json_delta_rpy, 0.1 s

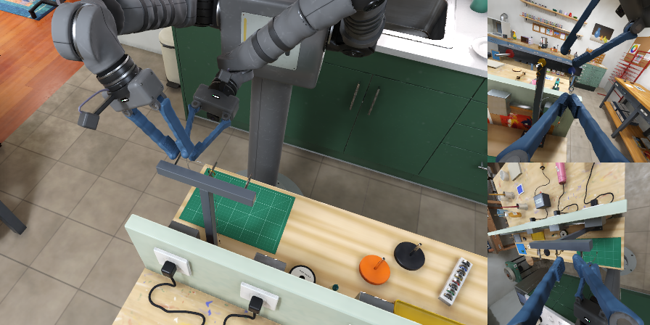R 631 -51 418, 5 52 -85, -7 -85 -53, 18. L 577 -62 337, 97 -12 -22, -9 -99 11, 0. Camera 1018 183 957, -58 -16 -80, -29 96 2

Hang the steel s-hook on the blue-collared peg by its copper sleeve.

{"left": {"position": {"x": 1.0, "y": -0.3, "z": -0.2}}}
